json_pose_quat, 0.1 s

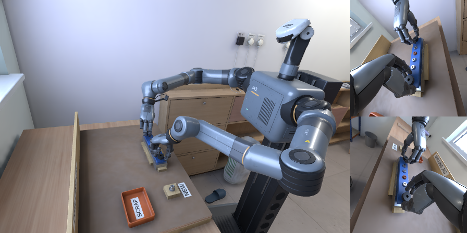R 599 -152 105, 0 0 -100, 25 97 0, 31, tips 17 23 124, 26 71 124, 6 71 124, -13 40 62. L 563 35 102, -1 1 -100, -67 74 1, 33, tips 17 -22 124, 26 -72 125, 6 -70 124, -13 -40 62. Base. Camera 711 678 637, -25 -85 -46, -97 22 12
{"right": {"position": [0.599, -0.152, 0.105], "rotation": [0.001, -0.124, -0.992, 0.001], "gripper": 0.031, "thumb": [0.017, 0.023, 0.124], "index": [0.026, 0.071, 0.124], "middle": [0.006, 0.071, 0.124], "ring": [-0.013, 0.040, 0.062]}, "left": {"position": [0.563, 0.035, 0.102], "rotation": [0.001, 0.361, -0.933, -0.004], "gripper": 0.033, "thumb": [0.017, -0.022, 0.124], "index": [0.026, -0.072, 0.125], "middle": [0.006, -0.070, 0.124], "ring": [-0.013, -0.040, 0.062]}, "base": [0.000, 0.000, 0.000]}

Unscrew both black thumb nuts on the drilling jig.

{"right": {"position": [0.599, -0.152, 0.104], "rotation": [0.002, -0.298, -0.954, -0.003], "gripper": 0.032, "index": [0.026, 0.072, 0.124], "middle": [0.006, 0.070, 0.124], "ring": [-0.013, 0.040, 0.065]}, "left": {"position": [0.564, 0.035, 0.102], "rotation": [0.006, 0.189, -0.982, -0.001], "thumb": [0.017, -0.021, 0.123], "index": [0.025, -0.072, 0.125], "middle": [0.006, -0.071, 0.125], "ring": [-0.013, -0.040, 0.066]}}
